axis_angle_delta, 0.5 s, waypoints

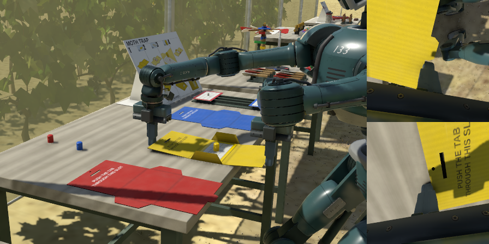R 600 -157 14, 0 -1 -100, -88 48 -1, 0. L 274 18 14, 0 -1 -100, -88 47 0, 0. Base. Camera 642 1180 503, -10 -95 -30, -100 10 2

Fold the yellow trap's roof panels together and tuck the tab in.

right position: -1.4 1.1 6.0; rotation: 0.01 0.45 -0.89 0.8
left position: 1.9 -1.2 5.0; rotation: -0.20 -0.39 -0.90 0.5
base: 0.0 0.0 0.0
